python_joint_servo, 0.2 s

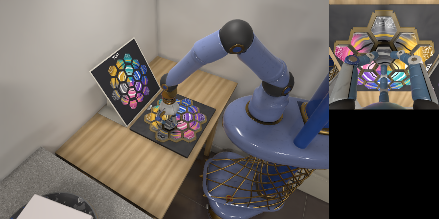R joints -31 40 -30 114 33 35 31, 477 52 56, -1 -1 -100, 63 -78 0, 34, tips 0 -24 146, 22 13 147, -23 13 147. Torso joints 579. Base. Camera 374 728 892, 12 -66 -74, -99 -17 -1
arm.servo_j([-0.548, 0.705, -0.518, 1.981, 0.577, 0.612, 0.534])
arm.gripper.move(0.034)
arm.move_thumb(0.000, -0.024, 0.146)
arm.move_index(0.022, 0.013, 0.147)
arm.move_middle(-0.023, 0.013, 0.147)
torso.move(0.579)
base.move(0.000, 0.000, 0.000)

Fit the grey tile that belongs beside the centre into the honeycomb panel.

arm.servo_j([-0.542, 0.729, -0.504, 1.982, 0.588, 0.584, 0.529])
arm.gripper.move(0.019)
arm.move_thumb(0.000, -0.013, 0.142)
arm.move_index(0.008, 0.004, 0.140)
arm.move_middle(-0.008, 0.005, 0.140)
